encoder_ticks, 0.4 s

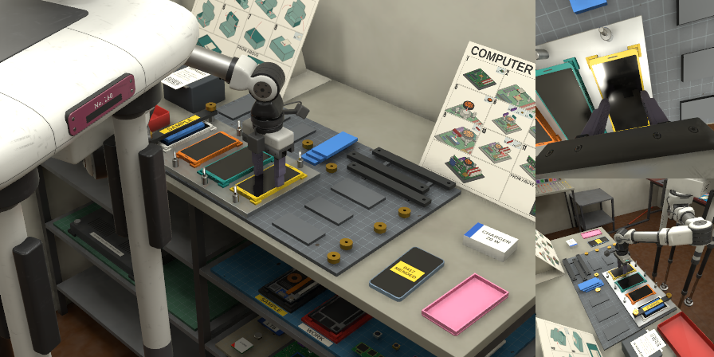R joints -48 101 102 124 88 74 -58, 630 -82 895, 1 0 -100, -29 -96 0, 54. Torso joints 672. Base. Camera -774 -891 1929, 73 42 -54, 49 -87 -2
1497,3197,3207,3461,3046,2889,1393,54,672,0,0,2048

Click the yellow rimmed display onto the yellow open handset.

1497,3191,3218,3459,3056,2884,1394,49,671,0,0,2048
